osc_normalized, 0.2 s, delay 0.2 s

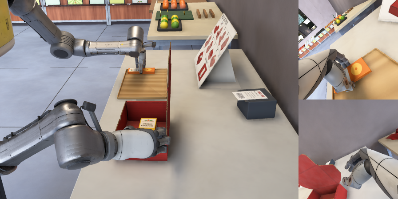R 607 -265 181, 19 91 -37, 98 -21 -1, 26, tips 15 30 134, 25 71 135, 6 72 135, -11 73 131. L 518 640 24, 0 1 -100, 1 -100 -1, 54, tips 13 -18 134, 25 -88 135, 7 -89 135, -11 -89 131. Base. Camera 653 -1010 627, -6 90 -43, 100 5 -3

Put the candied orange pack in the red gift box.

[0.000, 0.000, 0.000, 0.000, 0.000, 0.000, 0.50, 0.000, 0.000, 0.000, 0.000, 0.000, 0.000, 0.000, 0.000, 0.000, 0.000, 0.000, 0.000, -0.005, -0.063, 0.222, -0.009, 0.001, -0.042, 0.25, 0.003, -0.006, -0.005, 0.000, 0.000, 0.000, 0.000, 0.000, 0.000, 0.000, 0.007, 0.001, 0.000, 0.000, 0.000]
